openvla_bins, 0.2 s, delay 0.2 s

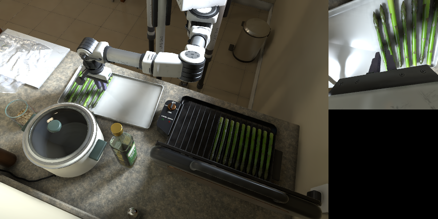R -274 -101 974, -4 50 87, -95 -29 13, 16. Base. Camera 1756, 3 -49 -87

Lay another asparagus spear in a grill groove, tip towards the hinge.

130 130 129 128 128 129 38 128 128 128
